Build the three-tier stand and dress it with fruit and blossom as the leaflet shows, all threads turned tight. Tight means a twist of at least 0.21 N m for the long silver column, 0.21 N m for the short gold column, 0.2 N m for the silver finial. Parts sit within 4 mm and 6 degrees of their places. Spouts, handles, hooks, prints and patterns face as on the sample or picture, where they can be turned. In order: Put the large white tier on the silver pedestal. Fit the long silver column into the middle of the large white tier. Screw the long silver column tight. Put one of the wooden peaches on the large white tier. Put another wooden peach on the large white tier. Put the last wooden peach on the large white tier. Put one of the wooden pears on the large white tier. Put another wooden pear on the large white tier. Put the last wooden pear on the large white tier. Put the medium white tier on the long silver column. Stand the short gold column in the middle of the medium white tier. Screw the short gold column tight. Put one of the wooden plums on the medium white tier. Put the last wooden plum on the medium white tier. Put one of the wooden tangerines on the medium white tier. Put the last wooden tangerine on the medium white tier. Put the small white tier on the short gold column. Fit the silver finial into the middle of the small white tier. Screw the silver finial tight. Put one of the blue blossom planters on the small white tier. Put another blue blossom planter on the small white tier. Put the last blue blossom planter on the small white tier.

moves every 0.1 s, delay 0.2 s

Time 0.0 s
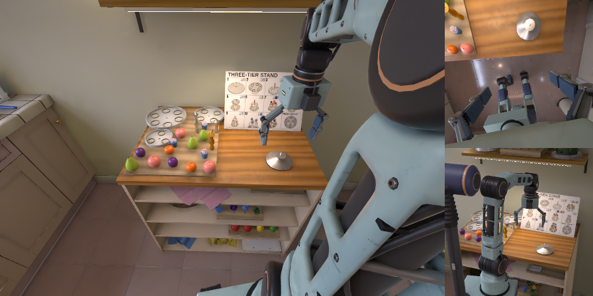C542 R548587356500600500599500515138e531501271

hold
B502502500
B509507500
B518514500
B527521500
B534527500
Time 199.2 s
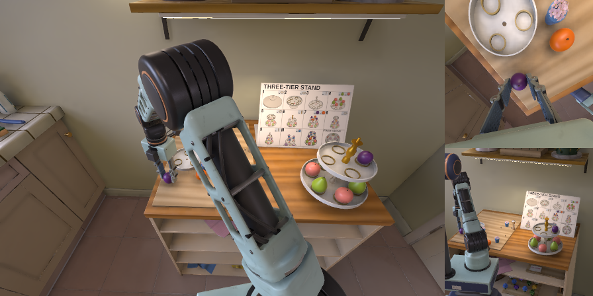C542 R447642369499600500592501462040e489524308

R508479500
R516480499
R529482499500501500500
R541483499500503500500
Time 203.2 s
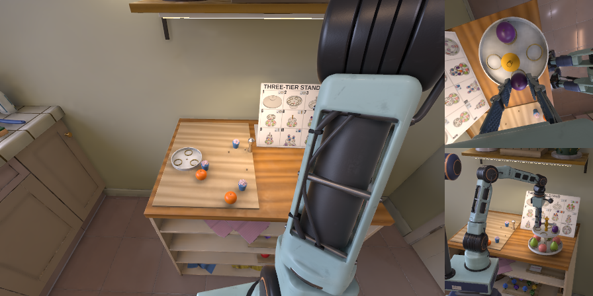C542 R592602363500600501496501400040e537509299

R500505499
R500502500
hold
hold
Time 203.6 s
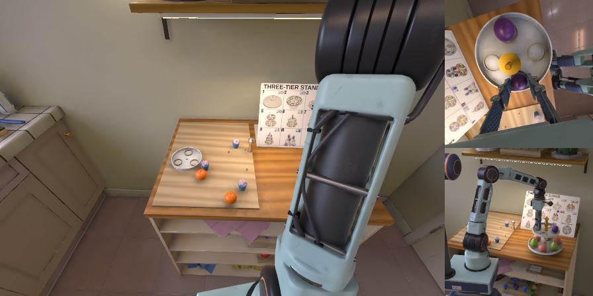C542 R592606363500600502496502400040e537509300

hold
R500500499500500500511
hold
hold
hold
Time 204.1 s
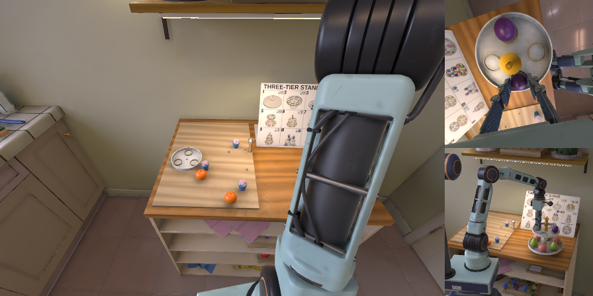C542 R592606363500600501496501400042e537509300

hold
hold
R500497500
R500492500
R500485500
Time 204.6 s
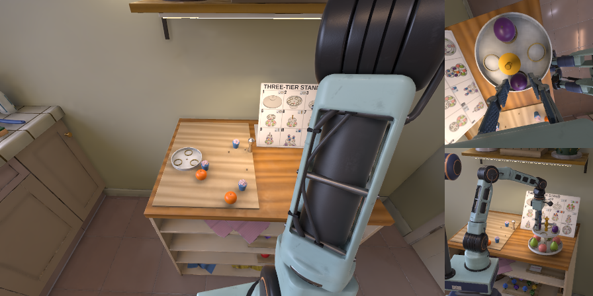C542 R592606363500600501496501400052e537509300

R500481500
R494483500
R486488498
R474498496500497500500
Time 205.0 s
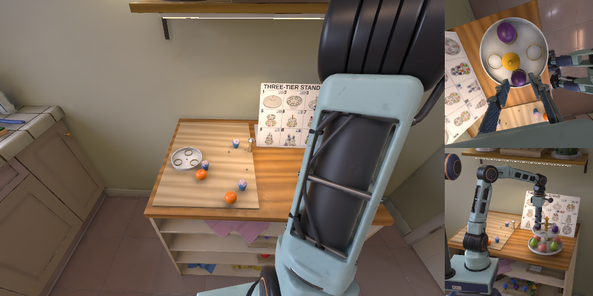C542 R592600363500600502496502400051e536509298

R463506494500492500500
R455512493499481500500
R451514491499471500500
R450516491500463500500
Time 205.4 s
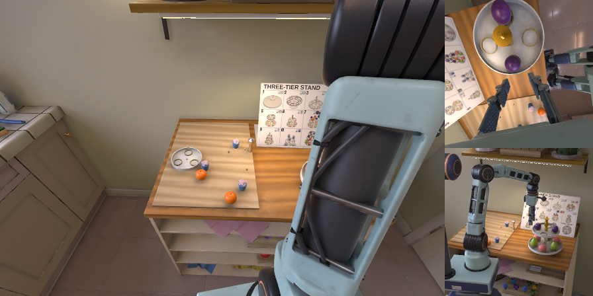C542 R582599362500600502502502400051e533506291

R450516490500460500507
R450517490500459500500
R450518491499459501500
R451518490499459501500
